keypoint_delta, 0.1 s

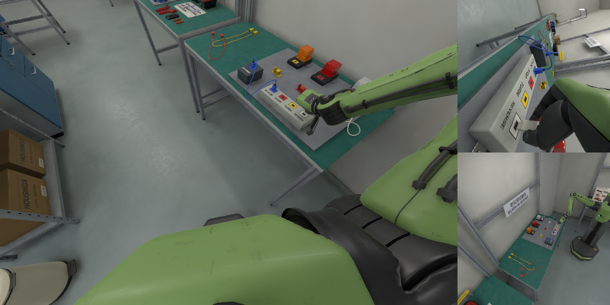R 328 464 471, 51 77 39, -53 -7 85, 6, tips 16 32 125, 16 60 126, 7 45 62, -10 43 56. Base. Camera 538, 0 87 49, 100 0 0

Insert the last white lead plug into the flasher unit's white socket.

R500500500496500506502500496t501510497i502489496m500500500r500500500 B500500500
